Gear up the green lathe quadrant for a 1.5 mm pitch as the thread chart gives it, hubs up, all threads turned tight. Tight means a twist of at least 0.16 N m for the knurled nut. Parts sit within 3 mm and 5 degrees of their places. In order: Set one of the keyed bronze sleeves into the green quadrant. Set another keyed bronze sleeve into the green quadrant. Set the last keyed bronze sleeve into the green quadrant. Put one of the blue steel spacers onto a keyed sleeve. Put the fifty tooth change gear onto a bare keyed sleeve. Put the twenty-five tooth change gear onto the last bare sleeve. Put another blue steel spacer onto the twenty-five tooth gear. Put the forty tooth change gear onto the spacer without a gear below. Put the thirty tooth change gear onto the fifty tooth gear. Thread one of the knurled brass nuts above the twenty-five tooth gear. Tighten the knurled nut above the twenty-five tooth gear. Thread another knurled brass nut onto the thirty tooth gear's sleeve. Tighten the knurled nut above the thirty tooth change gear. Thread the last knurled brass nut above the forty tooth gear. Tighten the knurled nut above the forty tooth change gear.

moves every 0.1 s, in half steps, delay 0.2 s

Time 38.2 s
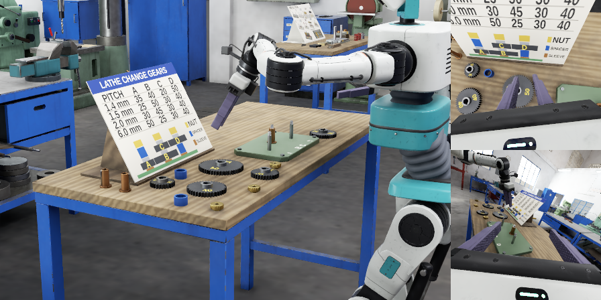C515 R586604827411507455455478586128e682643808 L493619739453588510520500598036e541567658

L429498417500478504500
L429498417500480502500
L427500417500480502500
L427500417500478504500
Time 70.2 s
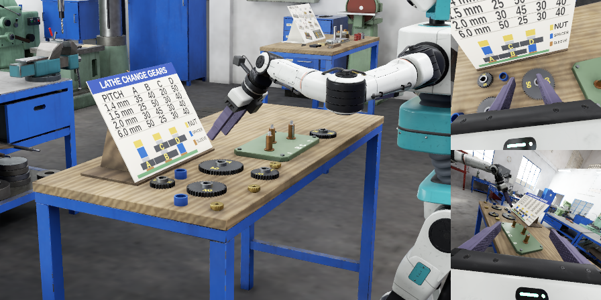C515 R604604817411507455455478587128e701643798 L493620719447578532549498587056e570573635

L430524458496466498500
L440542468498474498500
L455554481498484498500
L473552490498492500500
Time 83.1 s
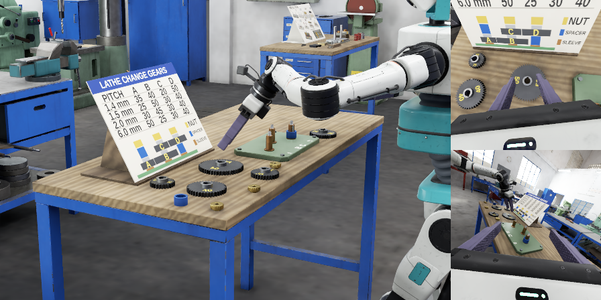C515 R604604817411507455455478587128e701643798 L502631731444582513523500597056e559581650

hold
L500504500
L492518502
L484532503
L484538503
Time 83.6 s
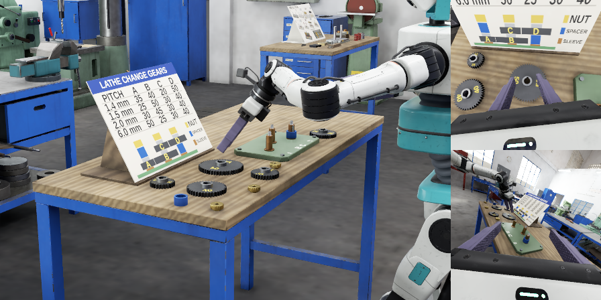C515 R604604817411507455455478587128e701643798 L501633731444582513523500597056e559582650

L488536501e498506508
L492532502
L496526502500500500500
L500518500
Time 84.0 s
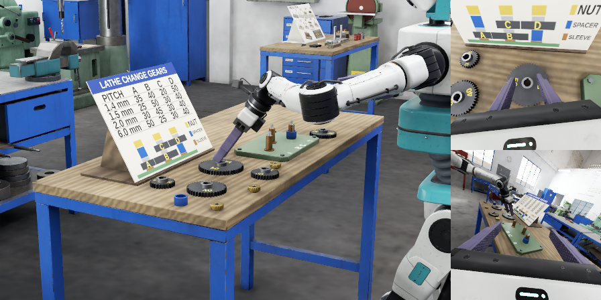C515 R604604817411507455455478587128e701643798 L498641732444582513523500597056e559583651

hold
hold
L500500500500500500460
L500500500500500500460
L500500500500500500460
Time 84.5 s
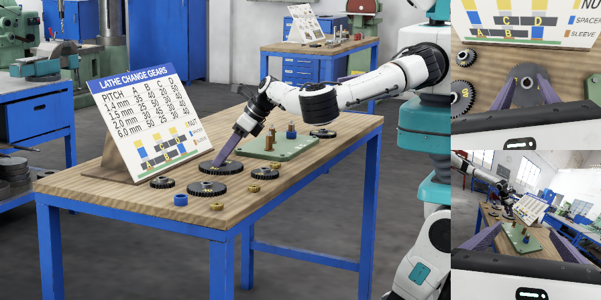C515 R604604817411507455455478587128e701643798 L498643732444582513523500597056e559584652

L500500500500500500460
L500500498500500500490
L500500498500500500490
L500496498500500500490
L500482498
L498460498
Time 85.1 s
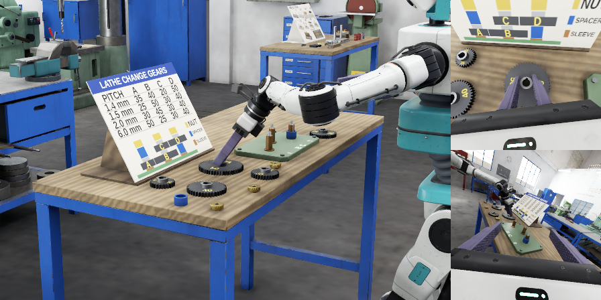C515 R604604817411507455455478587128e701643798 L498643732444582513523500597032e559584652

L496430502
L498412506
L502420504
L502442502
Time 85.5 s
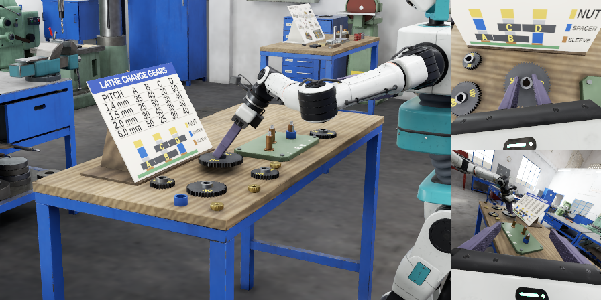C515 R604604817411507455455478587128e701643798 L498633732445583513523500597032e558581652

L502468500
L502484500
hold
hold
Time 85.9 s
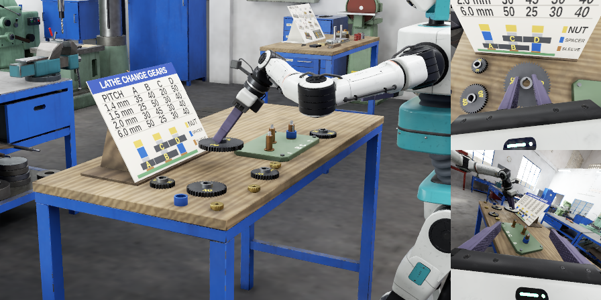C515 R604604817411507455455478587128e701643798 L498626732445582513523500597032e558579652

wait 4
L513488517500504502500
L526486538500512502500
L542482565502520502500
L553480579500524500500e484500533
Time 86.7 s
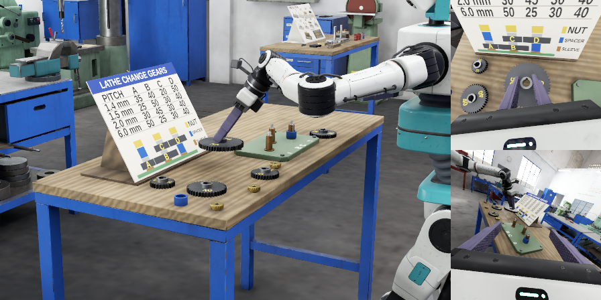C515 R604604817411507455455478587128e701643798 L499625734445582514525500597032e557579654

L559480590500528500500e479494547
L560480592500530500500e481498547
L562480592502530500500e483502553
L560478592502530502500e482496557
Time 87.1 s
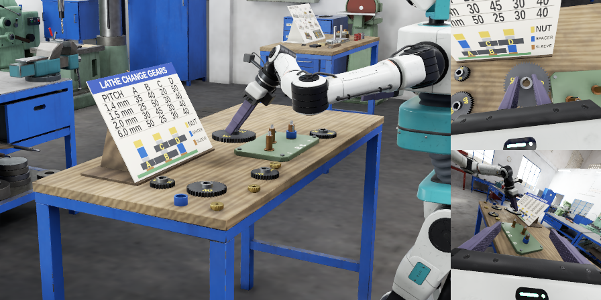C515 R604605817411507455455478587128e701643798 L510623752449582524543500590032e553579663

L560478592502530502500
L560476592502530500500
L563478590500530500500
L563480590500530500500
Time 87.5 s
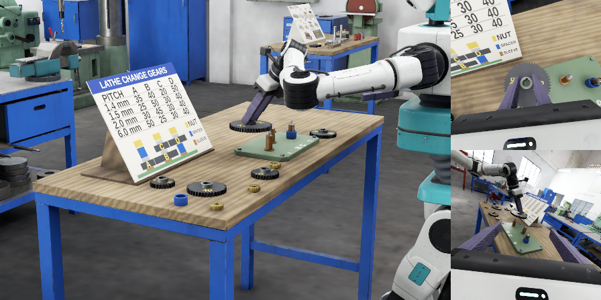C515 R604604817411507455455478587128e701643798 L523619773456582536563500578032e549579677

L559484584502528500500
L550492573502524500500
L531514544502514502500
L513532515
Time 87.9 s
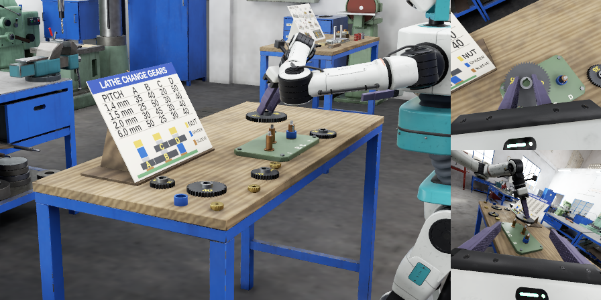C515 R604604817411507455455478587128e701643798 L536617792465583544578500562032e549579691

L504536498
L502526496
L500510498500500500500
hold
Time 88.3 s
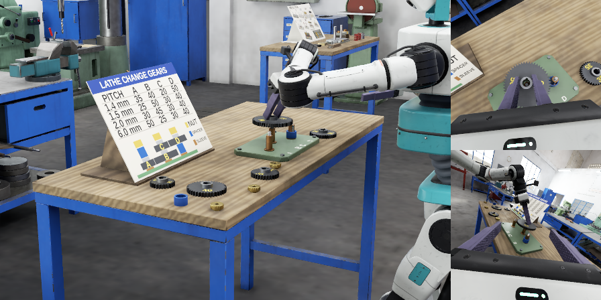C515 R604604817411507455455478587128e701643798 L539625796466582546581500559032e549583692

hold
hold
L502496498
L502502498502500500500
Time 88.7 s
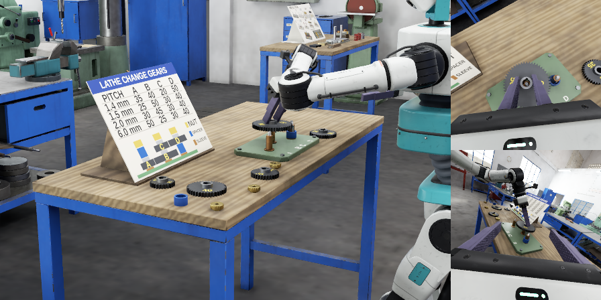C515 R604604817411507455455478587128e701643798 L539626796467583546581500559032e549584692

L502506498
L502506498
hold
hold
